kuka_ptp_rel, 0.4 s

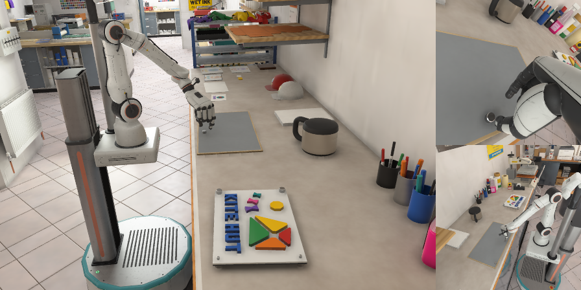R joints -33 -8 141 -68 60 98, 438 88 67, 2 -2 -100, 71 -71 3, 26, tips 21 33 177, 21 100 178, 9 62 105, -14 57 94, -31 56 84. Torso joints 530. Base. Camera 379 -1636 764, 6 90 -43, 100 -9 -4

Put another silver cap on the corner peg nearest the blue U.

PTP_REL {A1 -4.00, A2 2.39, A3 -0.08, A4 -0.70, A5 0.87, A6 5.12}
GRIP(26.1)
